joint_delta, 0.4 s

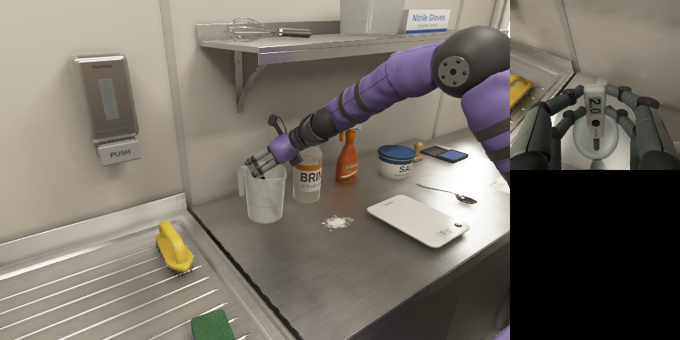R joints 75 35 -17 92 87 27 -5, 189 -703 156, 37 -71 -60, -88 -47 0, 28, tips 18 -22 146, 18 22 146, -18 22 146, -18 -22 146. Torso joints 531. Camera 634 21 527, -47 -78 -41, -85 53 -2

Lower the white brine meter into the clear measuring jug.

R501501501501504499496487t500502500i500496499m500496499r500503499
